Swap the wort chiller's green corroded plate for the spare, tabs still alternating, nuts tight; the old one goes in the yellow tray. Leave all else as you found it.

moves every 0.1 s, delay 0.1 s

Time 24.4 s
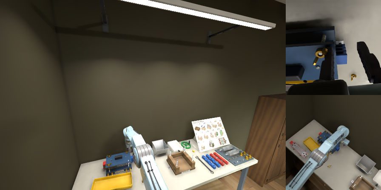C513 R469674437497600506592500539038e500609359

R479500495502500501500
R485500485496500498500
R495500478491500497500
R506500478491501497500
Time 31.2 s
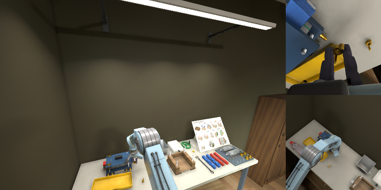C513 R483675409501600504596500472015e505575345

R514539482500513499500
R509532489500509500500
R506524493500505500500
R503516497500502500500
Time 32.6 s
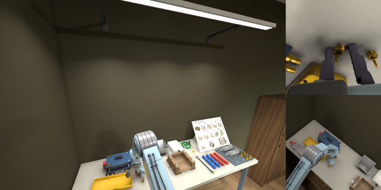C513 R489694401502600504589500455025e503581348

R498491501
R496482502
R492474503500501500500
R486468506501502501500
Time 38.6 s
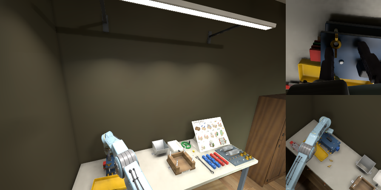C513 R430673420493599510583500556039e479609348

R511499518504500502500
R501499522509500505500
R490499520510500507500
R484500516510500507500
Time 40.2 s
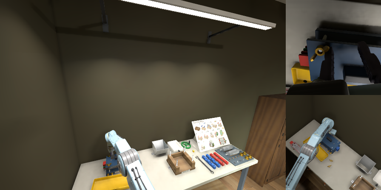C513 R433673427489598517583500556039e482609351

R480499503506500505500
R480500491502500502500
R489500483496500498500
R499500478491500495500
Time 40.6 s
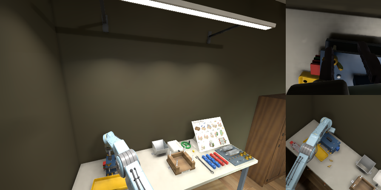C513 R426673427484596524583500556039e480609349

R509501477489500493500
R518500484490500493500
R520500496493500495500
R520500509498500498500
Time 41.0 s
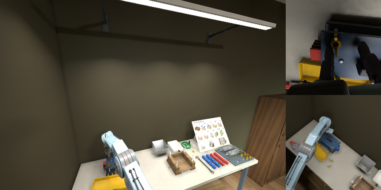C513 R430673420493599510583500556039e479608348

R512499517504500502500
R501499522509500505500
R490499520511500506500
R483500515510500507500
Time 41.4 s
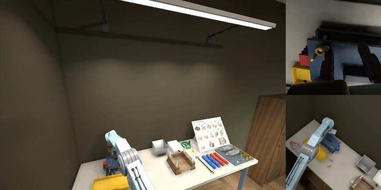C513 R433672427489598517583500556039e482609350

R479500503506500505500
R481500491501500501500
R489500483496500498500
R498500479492500496495
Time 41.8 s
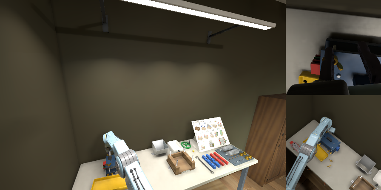C513 R426672427484596523583500556039e480610349

R504500485494500496500
R505499497498500498462
hold
hold
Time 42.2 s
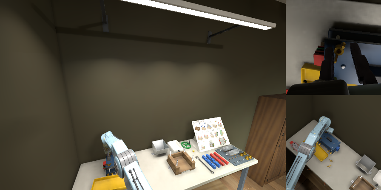C513 R426672423488598517583500556022e479608348

R501500500
hold
hold
hold
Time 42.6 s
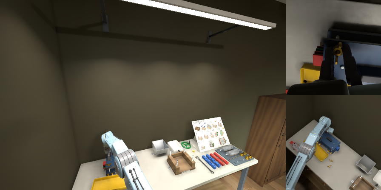C513 R427672423488598517583500556014e479609348

R500498500
R500495500
R500491500
R500489500
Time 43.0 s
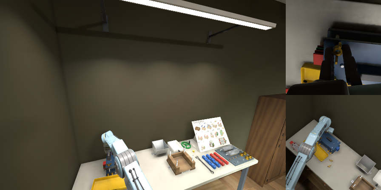C513 R427671423488598517583500556014e479608348

R500492500
hold
hold
hold
R491500491500499499500
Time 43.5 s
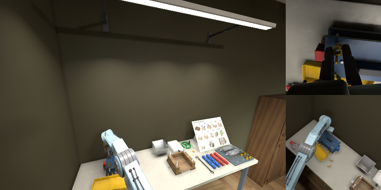C513 R427668423488598517583500556014e479607348

R482501482500498499500
R478503477500497500500
R479506478500497500500
R479508478500498500500
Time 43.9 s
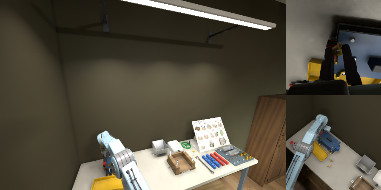C513 R421669417488598517582500558014e476605345

R479511478500498500500
R475516474500497500500
R469524468500496500500
R467531467500496500500
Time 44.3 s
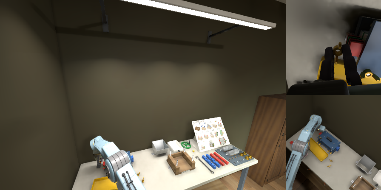C513 R411674407488598516579500561014e470604340

R473535472500496500500
R481532481
R488527488
R495519495500499501500
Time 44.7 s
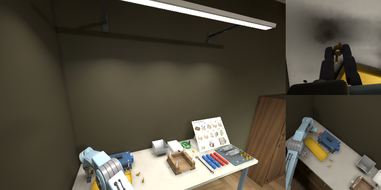C513 R399688395487598515576500565014e463611335

R499513499
R500506500500500500500
R500502500
hold
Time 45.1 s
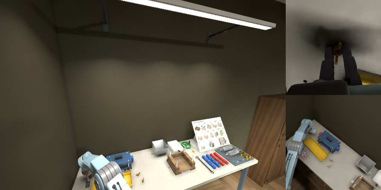C513 R397694393486598515575500566014e461614335

hold
R500502500500500500510
hold
hold
hold
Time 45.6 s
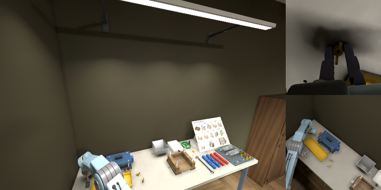C513 R397694393486598516575500566023e461614335

R500497500
R499491499
R500481499499503500500
R504474501498507500500
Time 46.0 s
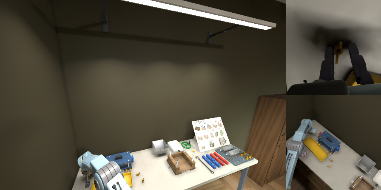C513 R397692393486598515576500566024e462613334

R514471505496517501500
R525468510494530501500
R533467513492539501500
R535468513491543501500
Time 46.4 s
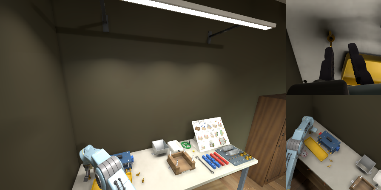C513 R403680395489599513590504544024e464604334

R535472513492543500500
R535477513493543499500
R535485513493544498500
R534494513494543498500
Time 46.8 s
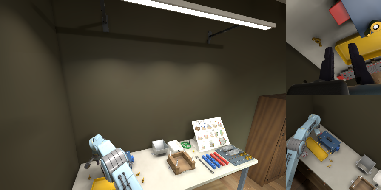C513 R418668401495600507598507479024e470595335

R530501511495538497500
R522505508497527498500
R512506504498515499500e505502506
R505503502499506499500
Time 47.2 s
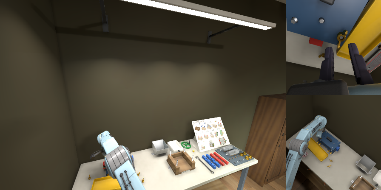C513 R431667405499600501573501432024e473595338

hold
hold
hold
R500506500
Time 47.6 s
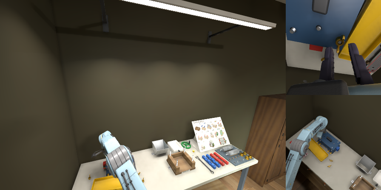C513 R432668406500600500569500428024e474595339

R500512499
R500514499
R500512499500499500488
R501508498500497500500
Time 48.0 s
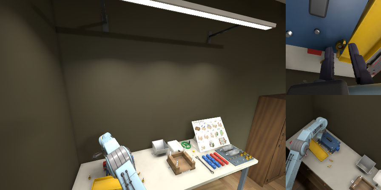C513 R432672406500600500569500428024e473597339

R502504497500492500500
R500500498500477501500
R499500498500462500500
R499500498500455500500
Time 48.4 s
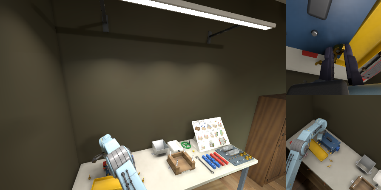C513 R432674405500600500580500440016e474596339

R499500497500453500495
R500500497500452500500
R500500498500456500522
R500500499500473500500
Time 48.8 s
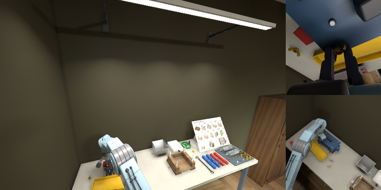C513 R432674404500600500600500504016e477594341

R500500500500490500500
hold
hold
hold
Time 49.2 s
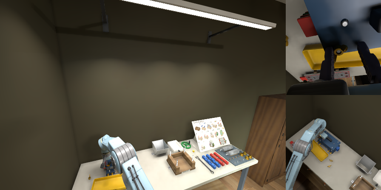C513 R432674403500600500596500528038e478594342

R502500498
R505500491
R509500484
R516499489
R521499501
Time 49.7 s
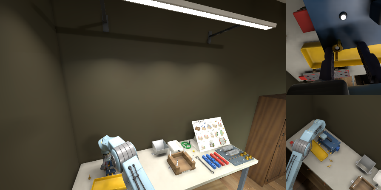C513 R433674400500600500596500528038e479590340

R516500514
R508499521
R497500522
R489500519
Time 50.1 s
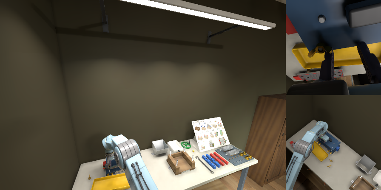C513 R439673404500600500596500528038e482590342

R482500510
R479500498
R484500486
R492500479
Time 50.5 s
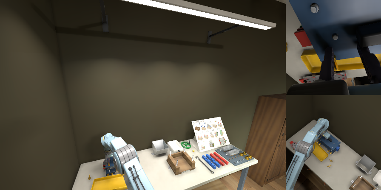C513 R433673408501600500596499528038e478599344

R503499477
R510500478
R518500489
R521499502
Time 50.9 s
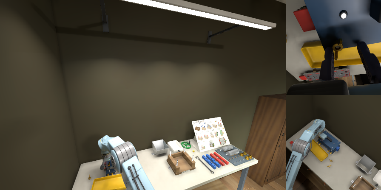C513 R433673400500600501596500528038e479590340

R516500514
R508499521
R497500523
R490500520
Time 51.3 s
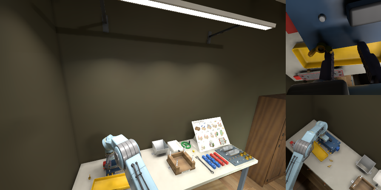C513 R439673404500600500596500528038e482589342

R482500510
R478500497
R484500486
R493500479
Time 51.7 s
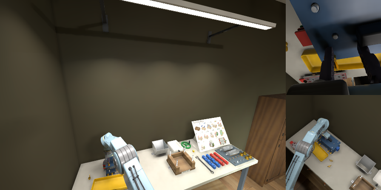C513 R433673408501600500596499528038e478599344

R504499478
R510499479
R518499490
R521500503
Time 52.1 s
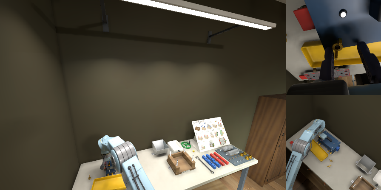C513 R433673400500600501596500528038e479589340

R516500514
R507500520
R497500522
R490500520
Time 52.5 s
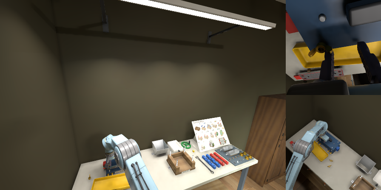C513 R439673404500600500596500527038e482589342

R482500511
R478501498
R484500486
R493500479
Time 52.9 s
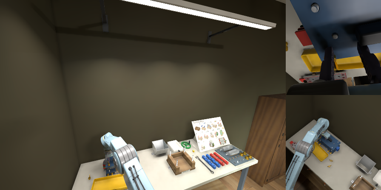C513 R433673408501600500596499527038e478599344

R503499477
R510499478
R518499490
R521500503
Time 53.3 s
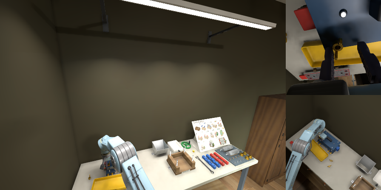C513 R433673400500600501596500528038e479589340

R516500514
R508500521
R497500523
R489500520
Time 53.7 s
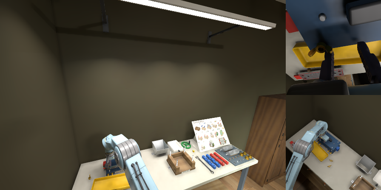C513 R439672404500600500596500527038e482589342

R482500510
R479500498
R484500487
R492500481500500500496
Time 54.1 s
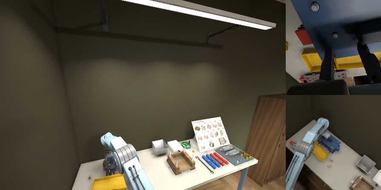C513 R433672408500600500596500527038e478598344

R500499486
R502499494500500501462
hold
R502500501499500500500
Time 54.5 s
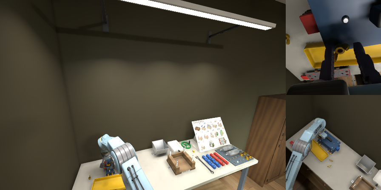C513 R432672403500600501596500527028e478593341

R500500500
hold
hold
hold
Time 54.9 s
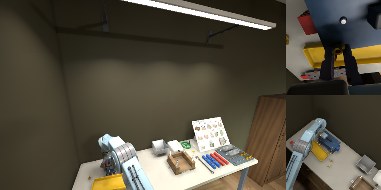C513 R432672403500600500596500527015e478593341

R500498500
R500495500
R500491500
R500489500
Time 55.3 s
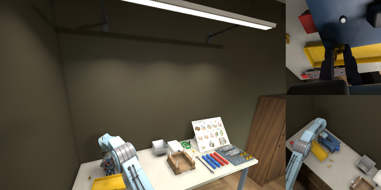C513 R432671403500600500596500527015e478593341

R500492500
hold
hold
R491500492500489500500
